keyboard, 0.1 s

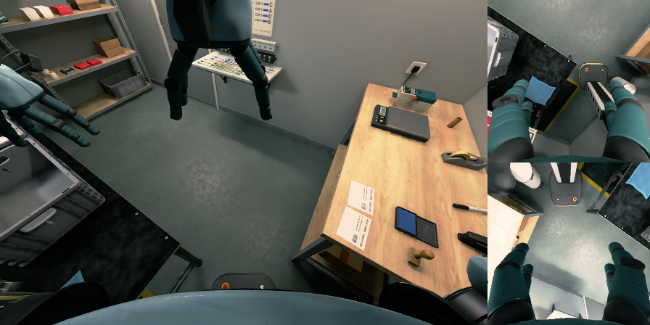R -33 139 221, 0 100 0, -100 0 0, 112, tips 19 -66 131, 19 66 131, -19 66 131, -19 -66 131. L -400 239 260, 0 100 0, 100 0 0, 112, tips 19 66 131, 19 -66 131, -19 -66 131, -19 66 131. Base. Head 0 52. Camera 801, 0 79 62, 100 0 0

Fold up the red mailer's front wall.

L> w1 B 10 -3 0.8
